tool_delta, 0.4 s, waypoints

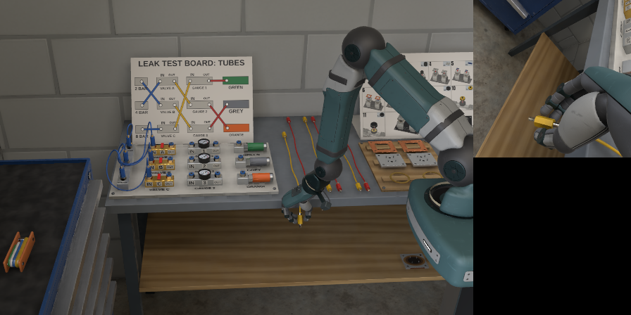R 193 1039 1374, 26 93 24, -95 20 25, 17, tips 15 29 124, 24 61 125, 6 62 125. Base. Camera 1797, 0 52 86, 100 0 0

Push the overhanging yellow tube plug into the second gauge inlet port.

R500500500500500500488t500506500i500493500m500492500
